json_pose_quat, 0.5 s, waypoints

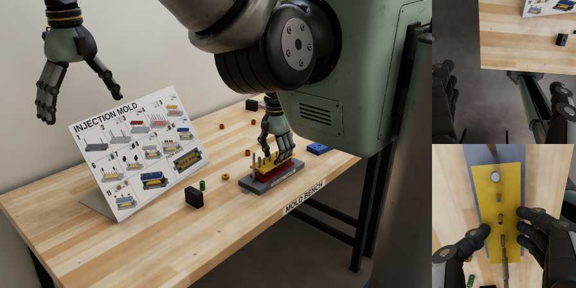R 400 -222 81, -2 0 -100, -100 0 2, 36, tips 0 -28 145, 23 25 147, 0 25 147, -23 25 147. L 438 349 413, 0 0 -100, 0 -100 0, 126, tips 0 76 145, 23 -74 147, 0 -74 147, -23 -74 147. Base. Camera -246 626 655, 66 -60 -45, -69 -72 -4
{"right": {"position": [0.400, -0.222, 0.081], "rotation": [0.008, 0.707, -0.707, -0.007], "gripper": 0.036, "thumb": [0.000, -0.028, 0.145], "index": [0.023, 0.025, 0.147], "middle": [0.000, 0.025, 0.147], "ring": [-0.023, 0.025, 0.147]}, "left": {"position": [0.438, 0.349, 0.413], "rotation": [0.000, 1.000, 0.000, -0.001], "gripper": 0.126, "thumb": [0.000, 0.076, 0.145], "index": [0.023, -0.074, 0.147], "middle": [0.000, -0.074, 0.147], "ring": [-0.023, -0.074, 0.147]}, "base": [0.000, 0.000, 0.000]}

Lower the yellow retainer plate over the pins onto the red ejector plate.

{"right": {"position": [0.401, -0.223, 0.055], "rotation": [0.005, 0.709, -0.705, -0.004], "gripper": 0.021, "thumb": [0.000, -0.003, 0.136], "index": [0.023, 0.013, 0.144], "middle": [0.000, 0.011, 0.143], "ring": [-0.023, 0.011, 0.143]}, "left": {"position": [0.439, 0.348, 0.413]}, "base": [0.000, 0.001, 0.000]}
